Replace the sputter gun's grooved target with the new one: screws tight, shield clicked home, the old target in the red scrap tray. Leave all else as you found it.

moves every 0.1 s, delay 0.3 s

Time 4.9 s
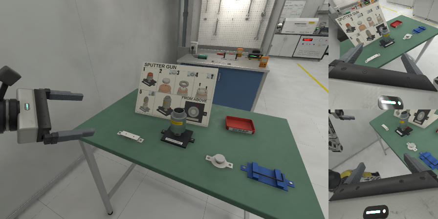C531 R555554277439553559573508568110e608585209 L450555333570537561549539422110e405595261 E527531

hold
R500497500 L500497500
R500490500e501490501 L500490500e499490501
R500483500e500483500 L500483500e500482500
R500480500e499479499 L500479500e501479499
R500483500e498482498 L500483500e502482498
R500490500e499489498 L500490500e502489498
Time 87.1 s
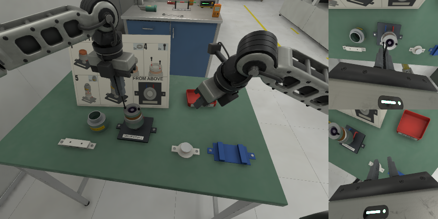C547 R528584332477591535583500555024e605558291 L466581340500600499599500484004e416533290 E488547

L500500501501442500500
L500500501501441500500
L500500501501441500500
L500500501500442500500
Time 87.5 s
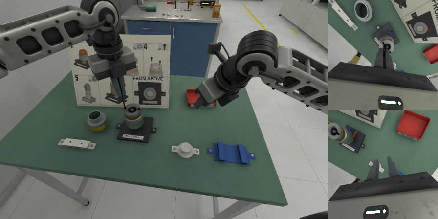C547 R528584332477591535583500555024e605558291 L466581340500600499582501557004e416533290 E488547

L500500501500446500500
L500500500500465500500
hold
hold
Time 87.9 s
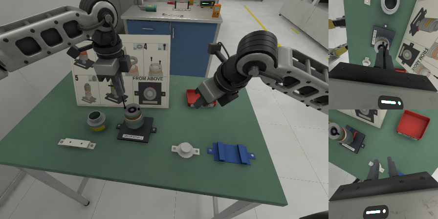C547 R528584332477591535583500555024e605558291 L466581341501600499500501600004e416534289 E488547

hold
R500500500500500500540 L500496500500507500500
R500500500500500500540 L499491500501512500500
R500500500500500500540 L496485499502509500500
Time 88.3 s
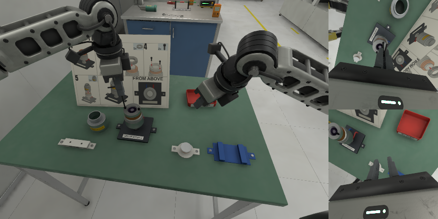C547 R528584332477591535583500555024e605558291 L466581341501600500480500598004e415534289 E488547

R498500500500500500515 L490482498503504501500
R485501501500499500500 L475488497507501501500
R470502502500498500500 L461496496511500501500
R454503503500497500500 L452501495513500502500
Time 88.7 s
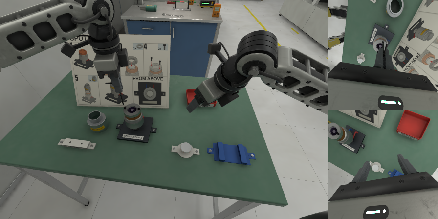C547 R527584332477591535583500555080e605558291 L465576340501600502491498600004e414532289 E488547

R445504504500496500500 L451501494514500502500
R442504504500496500500 L453500494514500502500
R441504503500496500500 L456500494513500502500
R441504503500496500500 L465501496510500502500
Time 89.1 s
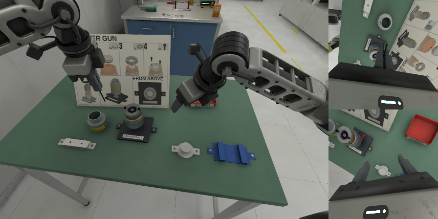C547 R513585333476591534582500558080e594562299 L448574339498598519492481598004e400532281 E488547

R443504504500496501500 L475501497507500501500
R453503504501497501500 L487500499
R466502502501498500500
R482501501
